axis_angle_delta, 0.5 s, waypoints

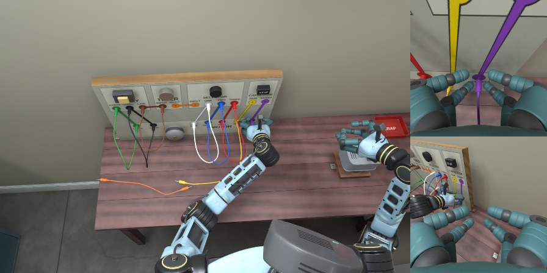R 469 -291 1140, 79 45 -43, 50 -87 0, 25, tips 19 -21 109, 19 21 110, -19 17 131, -19 -16 131. L 632 -55 940, 87 3 -50, 3 -100 -1, 25, tips 19 20 109, 19 -21 109, -19 -17 132, -19 17 131. Base. Camera 29 167 1996, 46 -3 -89, -6 -100 0

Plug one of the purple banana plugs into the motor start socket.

right position: 0.0 0.0 0.0; gripper: 2.5; thumb: 0.0 0.0 0.0; index: 0.0 0.0 0.0; middle: 0.0 0.0 0.0; ring: 0.0 0.0 0.1
left position: -1.9 0.0 -0.4; rotation: -0.23 -0.77 -0.60 2.5; gripper: 2.5; thumb: 0.0 -0.1 -0.1; index: 0.0 0.0 0.0; middle: 0.0 0.0 0.0; ring: 0.0 0.0 0.0
base: 0.0 0.0 0.0
